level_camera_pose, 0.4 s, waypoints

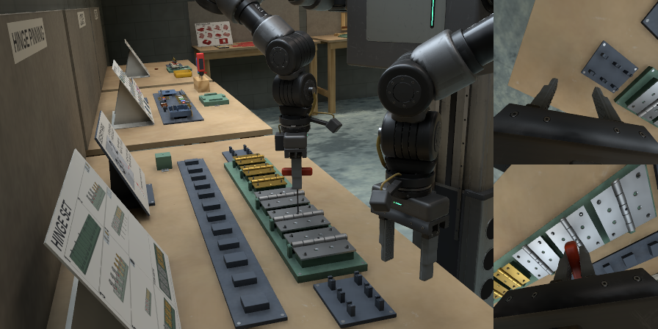R 89 397 1071, 0 100 0, -11 0 -99, 15. L 228 410 717, 0 100 0, -54 0 84, 66. Base. Camera 514, -2 31 95, 100 6 0
R522599518500600500489500401015 L557603429500600500446500584066 B500500500

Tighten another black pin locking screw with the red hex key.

R522600518500600500427500431000 L557602430
